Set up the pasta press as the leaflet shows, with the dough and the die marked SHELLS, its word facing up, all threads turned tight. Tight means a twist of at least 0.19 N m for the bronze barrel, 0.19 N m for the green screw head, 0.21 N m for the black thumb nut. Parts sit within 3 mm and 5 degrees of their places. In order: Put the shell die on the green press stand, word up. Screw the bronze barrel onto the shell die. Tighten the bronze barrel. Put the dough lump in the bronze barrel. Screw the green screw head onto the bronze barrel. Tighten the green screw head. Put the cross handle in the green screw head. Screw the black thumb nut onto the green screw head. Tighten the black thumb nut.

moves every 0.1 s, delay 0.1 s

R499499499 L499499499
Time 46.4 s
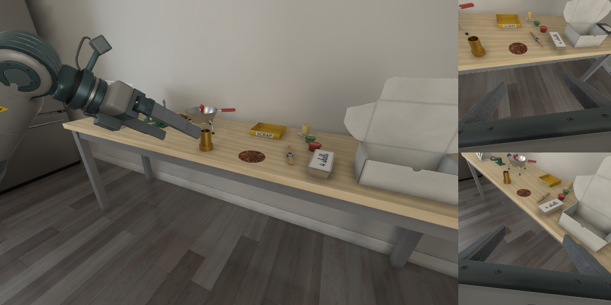C525 R601535307471555579595505531128e664566230 L467544358561559553577474441128e368565312 E501525

R499498499 L499498499
R499496499e500496500 L499496499e500498500
R499492499e500493500 L499492499e501494501
R499488499e500489500 L499488499e500490500
R499483499e500485500 L499484499e499485500
R499480498e500481500 L499480498e500481500
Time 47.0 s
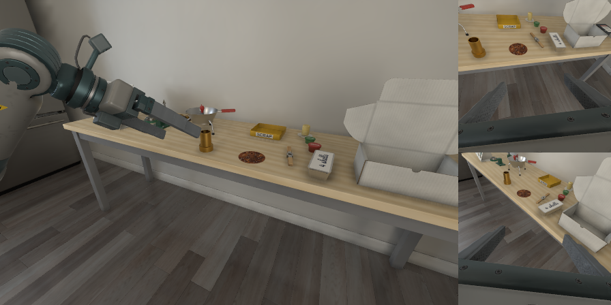C525 R601535307471555579595505531128e664565230 L467544358561559553577474441128e368565312 E501525

R499476498e500477500 L499477498e500478500
R499472499e500473500 L500472499e501475501
R499468499e500469501 L500469499e501471501
R499466499e500467501 L499466499e502469501
R499467499e500468500 L499467499e501469501
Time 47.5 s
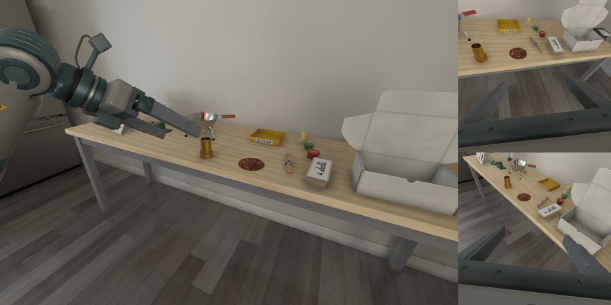C525 R601534307471555579595505531128e664566230 L467543358561559553577474441128e368565312 E501525

R499468499e500469500 L499468499e501471500
R499469499e500470500 L499469499e500471500
R499470499e500471500 L499471499e500472500
R499469499e500470500 L499470499e500472500
R499470499e500471500 L499470499e500472500
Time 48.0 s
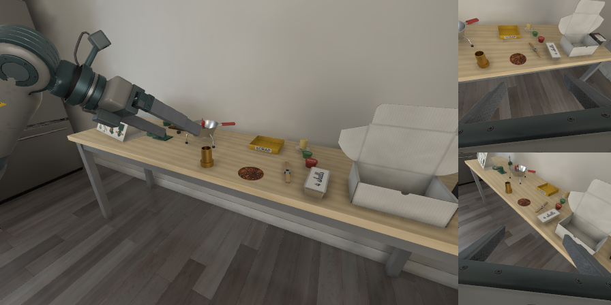C525 R601534307471555579595505531128e664564230 L467543358561559553577474441128e369563312 E501525

R499470499e500471500 L499470499e500472500
R499470499e500471500 L499470499e500472500
R499470498e500471500 L499470499e500472500
R499469498e500470500 L499470499e500471500
R499469498e500470500 L499469499e500471500
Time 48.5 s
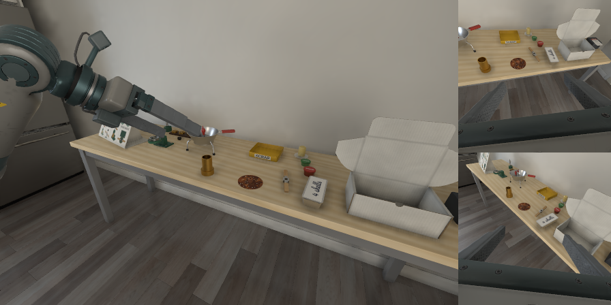C525 R601534307471555579595505531128e664564230 L467543358561559553577474441128e369563312 E501525

R499469499e500470500 L499469498e500471500
R499470499e500471500 L499470498e500472500
R499470499e500471500 L499471499e500472500
R499470499e500471500 L499470499e500472500
R499469499e500470500 L499469499e500472500
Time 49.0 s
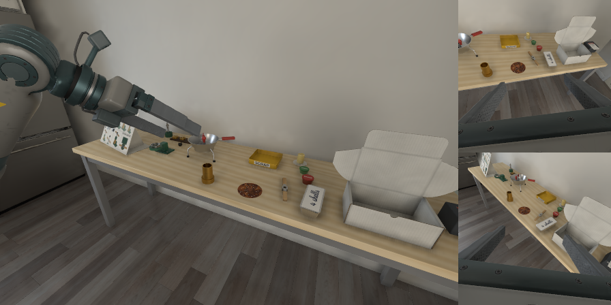C525 R601534307471555579595505531128e664564230 L467543358561559553577474441128e369563312 E501525

R499469499e500470500 L499469499e500471500
R499469498e500470500 L499469499e500471500
R499469498e500470500 L499470499e500472500
R499470499e500470500 L499470498e500472500
R499470499e500471500 L499471498e500473500
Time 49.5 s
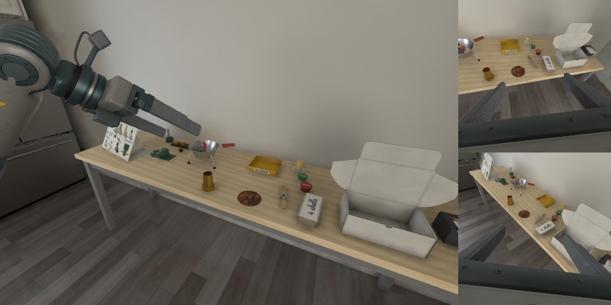C525 R601533307471555579595505531128e664563230 L467542358561559553577474441128e369563312 E501525

R499471499e500472500 L499471498e500473500
R499470498e500471501 L499470499e500472500
R499474498e500474500 L499473499e500476500
R499474499e500475500 L499475499e500477500
R499476499e500477500 L499477499e500478501
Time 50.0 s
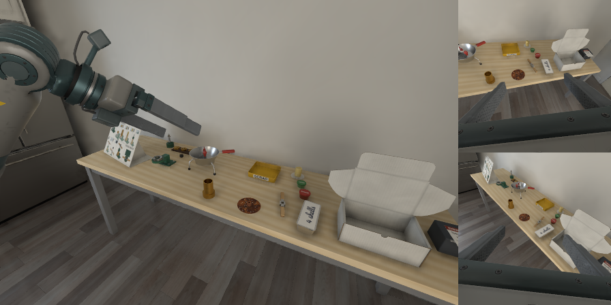C525 R601533307471555579595505531128e664563230 L467542358561559553577474441128e369563312 E501525

R499476499e500477501 L499476499e500478501
R498476499e500477500 L498476499e500479500
R498474498e500475500 L499474498e500477500
R499472498e500473500 L499472498e500474500
R499470498e500471500 L499471498e500472500
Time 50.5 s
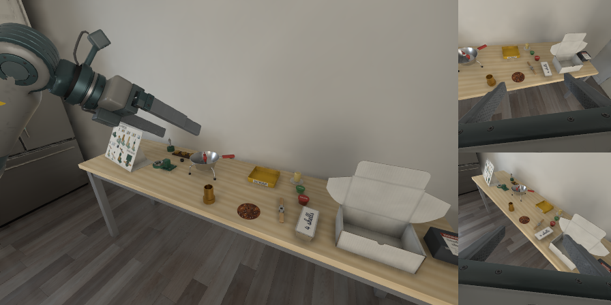C525 R601533307471555579595505531128e664564230 L467542358561559553577474441128e369563312 E501525

R499471499e500472500 L499472499e500473500
R499474499e500474500 L499474499e499475499
R499477499e500478500 L499477499e499478499
R499481498e500482500 L499481498e498483499
R498485498e500486500 L499485498e499487500
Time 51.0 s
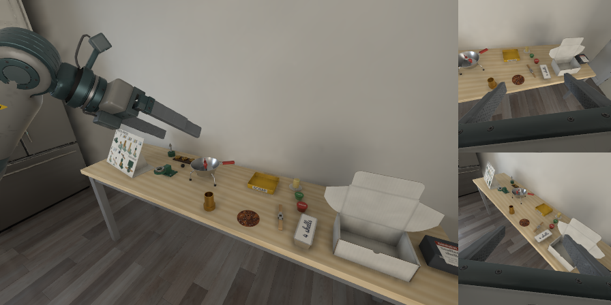C525 R601535307471555579595505531128e664566229 L467544358561559553577474441128e368565312 E501525

R498490498 L499490498e500491500
L499493499
R499496499
hold
hold
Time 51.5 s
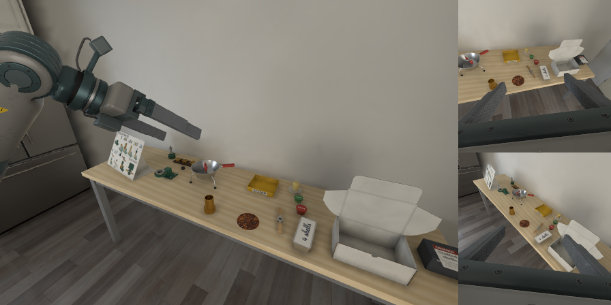C525 R601535307471555579595505531128e664567230 L467544358561559553577474441128e368566312 E501525

hold
hold
B502502499
B507505497
B513508494
B519512491
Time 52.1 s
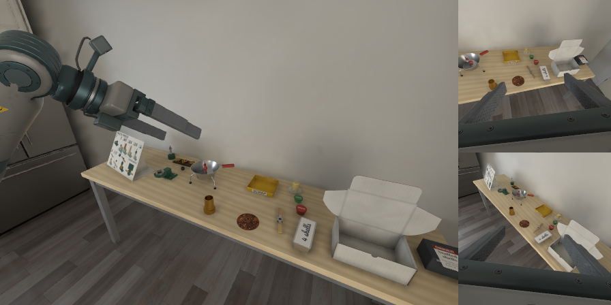C525 R601535307471554579595505531128e663566231 L467544358561559554577475441128e367566314 E501525

B525516488
B530519486
B535522484
B539525482
B543527480
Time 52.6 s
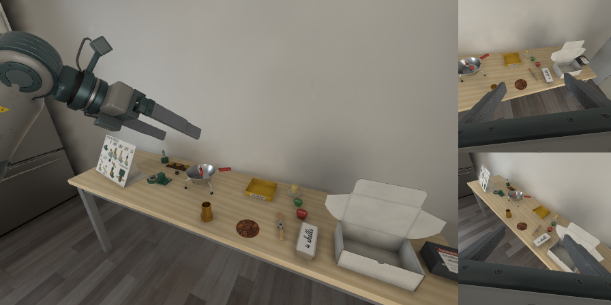C525 R601535307471555579595505531128e663566231 L467544358561559553577474441128e367566315 E501525

B547529478
B550531476
B553533475
B556535474
B558536473
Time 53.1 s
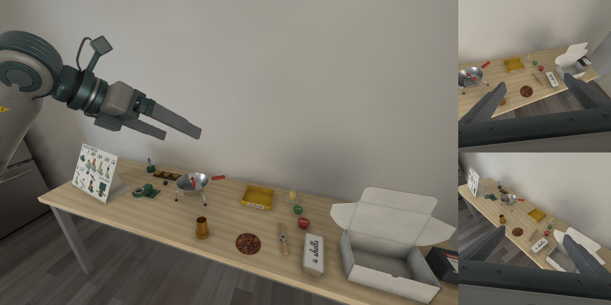C525 R601535307471555579595505531128e662566231 L467544358561559553577474441128e367566317 E501525

B559537472
B560538472
B561538472
B561537472
B560537472
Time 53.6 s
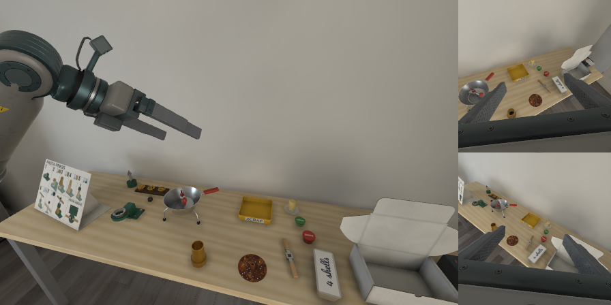C525 R601535307471555579595505531128e663566231 L467544358561559553577474441128e368565317 E501525

B558536473
B556535474
B554534475
B551532476
B548530478
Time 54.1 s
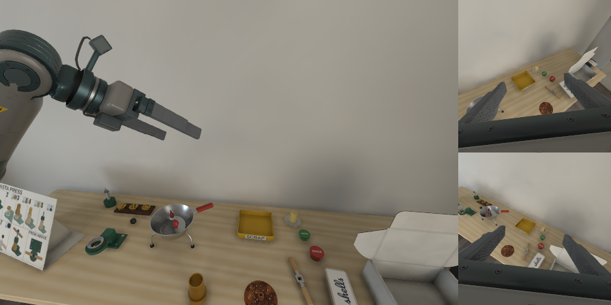C525 R601535306471555579595505531128e663566230 L467544357561559553577474441128e368565315 E501525

B544528479
B540525481
B535522483
B530519486
B525516488
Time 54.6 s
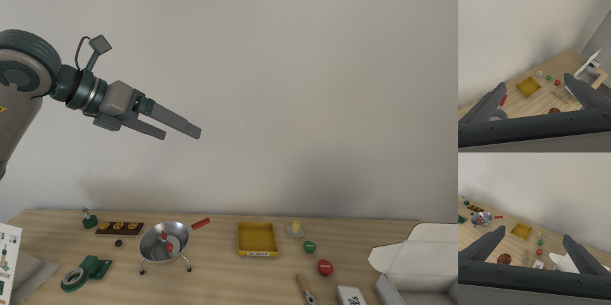C526 R601535306471555579595505531128e664566229 L467544357561559553577474441128e368565313 E501525

B520513491
B515510493
B509506496
hold
hold
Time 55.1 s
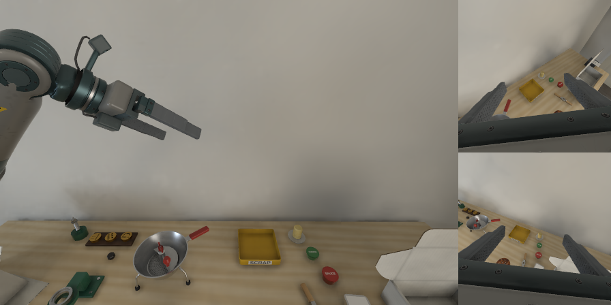C526 R601535306471555578595505531128e665566229 L467544357561559553577474441128e369565311 E501525

hold
hold
hold
hold
hold
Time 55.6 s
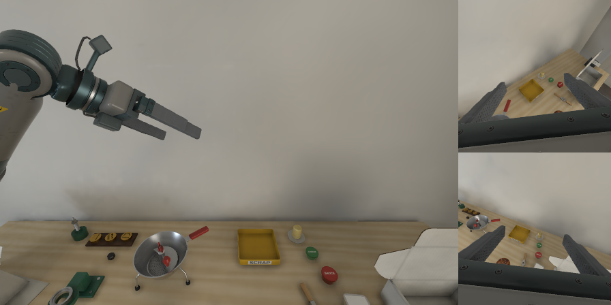C525 R601535307471555579595505531128e664566230 L467544358561559553577474441128e368565312 E501525

hold
hold
hold
hold
hold
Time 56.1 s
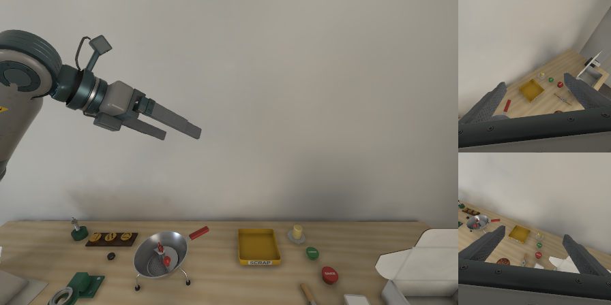C525 R601535307471555579595505531128e664566230 L467544358561559553577474441128e368565312 E501525

E502502
E519518
E547546
E576573
E590587
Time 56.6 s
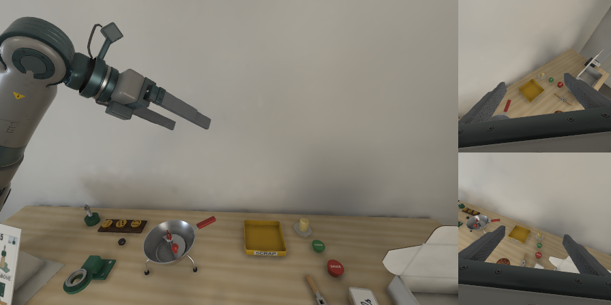C532 R610532294480555581598505520128e664564211 L483541360566559546569474433128e379563326 E507532

E583580
E556554
hold
hold
hold
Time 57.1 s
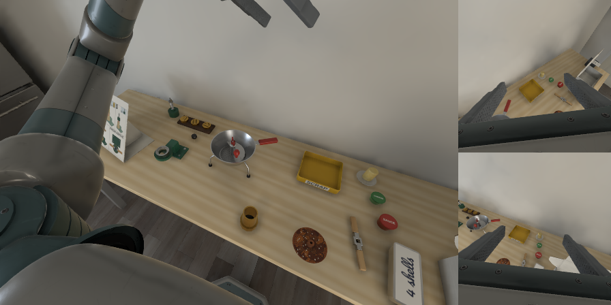C551 R627524255509555583599505486128e649556158 L529534360578559521543474413128e420555363 E527551

hold
hold
hold
L495506503
L491515509500499501500
L484531519501498501500
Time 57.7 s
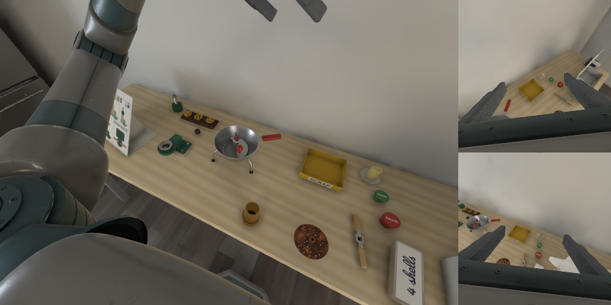C551 R627524254510555583599505485128e648556157 L529535361578559521542475413128e419556363 E527551

L477544529501497502460
L472555536501496502460
L469560539502496503460
L469563540502496503482
L469563540502495503500
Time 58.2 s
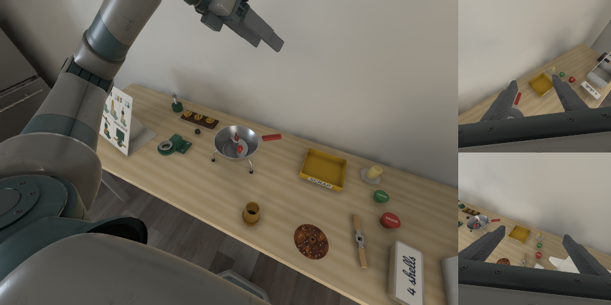C551 R627524254510555583599505485128e649556157 L519558375575561525547478415070e404571356 E527551

L469563540502495503500
L469563540502495504500
L468564541503494504500
L469564541503494504500
L469564541503494503500
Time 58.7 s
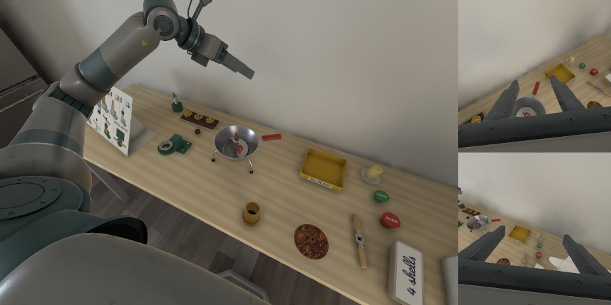C551 R627524254510555583599505485128e649556157 L507585393570564533554483418070e389582345 E527551

L469563540503494503500
L469563541503494504500
L469563541503494504500
L469563541503494503500
L469563541503493503500e494514489
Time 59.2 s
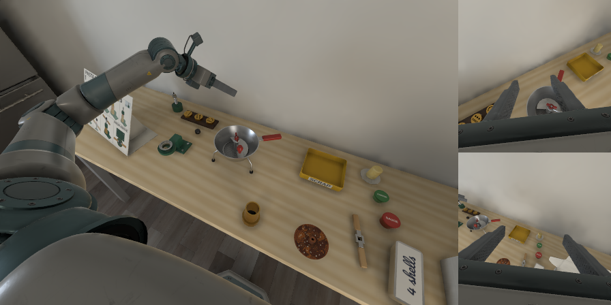C551 R627524254510555583599505485128e649556157 L494612411564565540561488422070e382589338 E527551

L469563540503493503500
L469563540503494503500
L470563540503494503500
L471563541503494503500
L471564540503494503500
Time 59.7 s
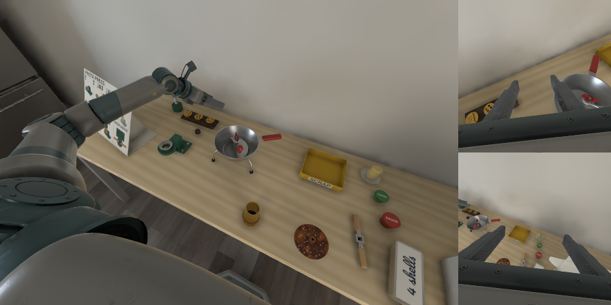C551 R627524254510555583599505485128e649556157 L483636427558566547567493426070e382594335 E527551

L471563540503494502500
L472563539503495502500
L474560538503495502500
L478553533503496502500
L483545527
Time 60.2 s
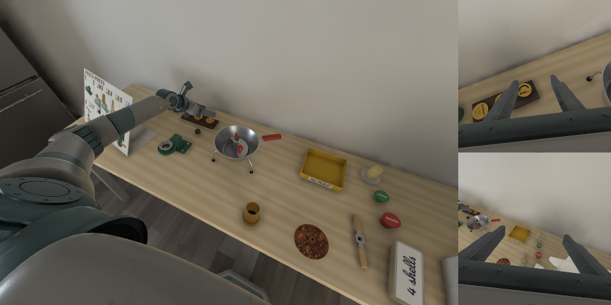C551 R627524254510555583599505485128e649556157 L471666445552566554573498431070e393606336 E527551

L489532520502497501500
L494521513
L498510507
hold
L500500500
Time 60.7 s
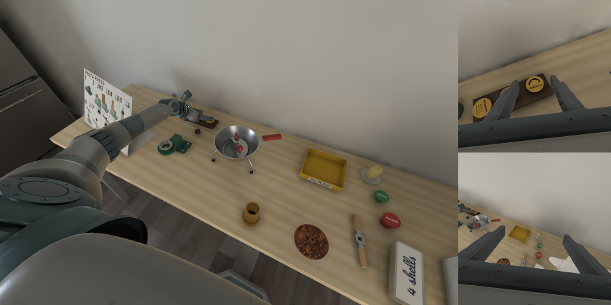C551 R627524254510555583599505485128e649556157 L468675451551565556574500433070e399610337 E527551

hold
hold
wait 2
L499498499
L499497499
hold
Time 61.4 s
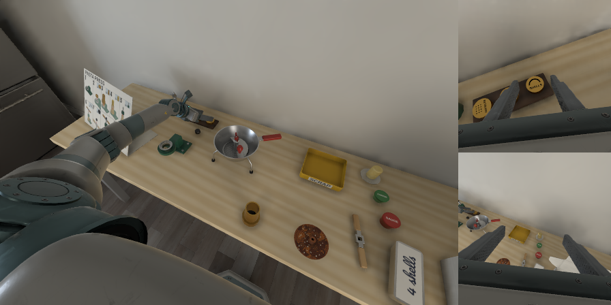C551 R627524254510555583599505485128e649556157 L468675451550565556574500433070e399610337 E527551

hold
hold
L502503502
L504508505
L507515509
L508520511
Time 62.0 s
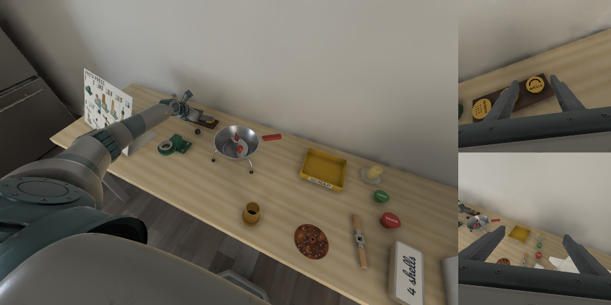C551 R627524254510555583599505485128e649556157 L469677452551565556574500433070e403611338 E527551

L508522510
L506520508
L504515505
L503510503
L501505501
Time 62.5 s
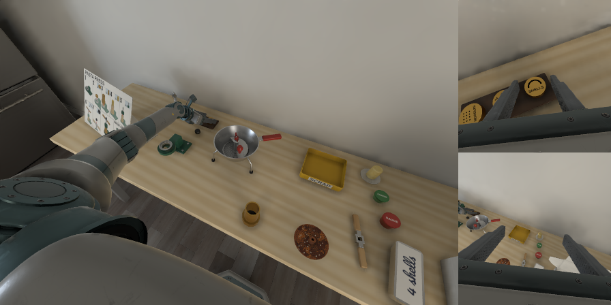C551 R627524254510555583599505485128e648556157 L471685455551565556574500433070e412614340 E527551

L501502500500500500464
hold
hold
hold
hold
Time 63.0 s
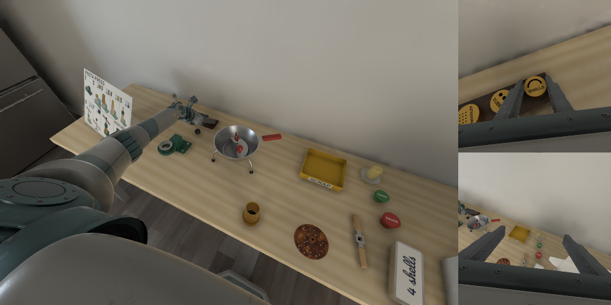C551 R627524254510555583599505485128e648556157 L472686456551565556574500433048e414615341 E527551

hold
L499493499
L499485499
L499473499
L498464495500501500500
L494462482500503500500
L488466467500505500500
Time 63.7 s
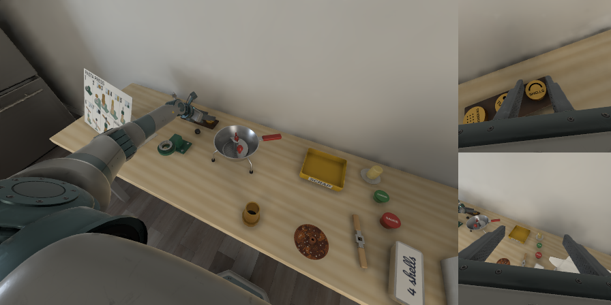C551 R627524254510555583599505485128e648556157 L472678455550566556574500433048e405610340 E527551

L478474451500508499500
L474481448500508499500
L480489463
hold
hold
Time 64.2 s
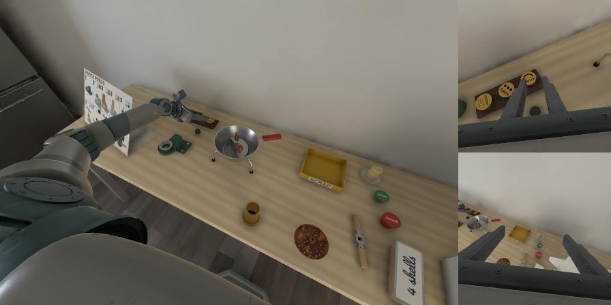C551 R627524254510555583599505485128e649556157 L464668440555565552569500427034e386604332 E527551

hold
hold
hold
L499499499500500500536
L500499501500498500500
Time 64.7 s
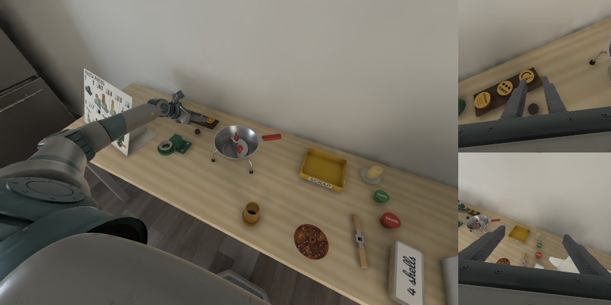C551 R627524254510555583599505485128e649556157 L464669439555565552568500427036e386604331 E527551

L502500505500495500500
L507503515499488501500
L511505524499481501500
L513508528500478500500
L511509527501478500500
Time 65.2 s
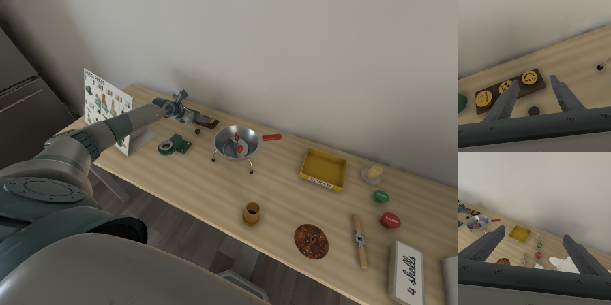C551 R627524254510555583599505485128e649556157 L466670444547567558578500438070e393608334 E527551

L507511520501483500500
L504510513501488500500
L501507507
L500503502501497500500
hold
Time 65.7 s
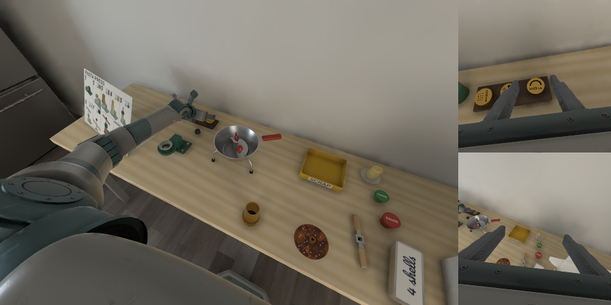C551 R627524254510555583599505485128e648556157 L469674451535566567589500454070e401614335 E527551

hold
hold
L501504502
L502509504
L503517507
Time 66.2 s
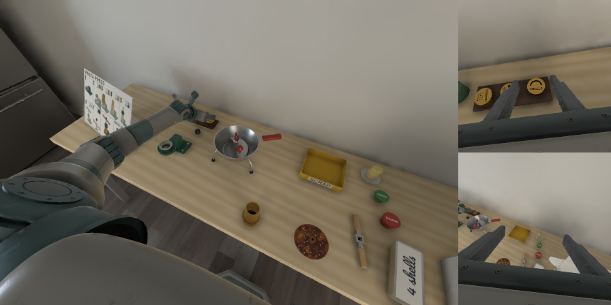C551 R627524254510555583599505485128e649556157 L469675452534566567589500455070e403615335 E527551

L504522510
L505523510
L504520508
L503514505
L501508503
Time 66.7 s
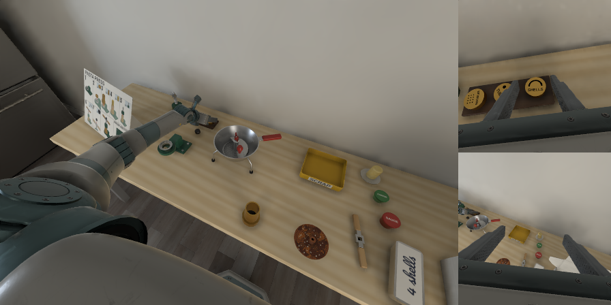C551 R627524254510555583599505485128e648556157 L471684456534566567589500454070e410617337 E527551

L500504501
L499502500500500500464
hold
hold
hold
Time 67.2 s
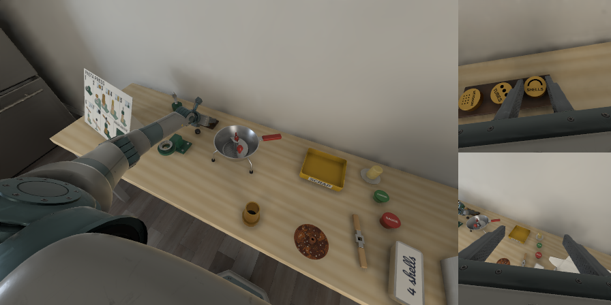C551 R627524254510555583599505485128e648556157 L471686456534566567589500454048e412617338 E527551

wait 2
L500494499
L500487499
L500475499
L497467497
L490463487
L480465474
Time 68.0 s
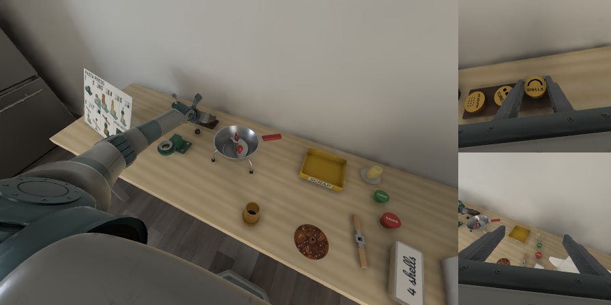C551 R627524254510555583599505485128e648556156 L471679456534566567589500455048e406615337 E527551

L470470460
L462477449
L456481443e433479463
L454483440e434472462
L454484440e436465461
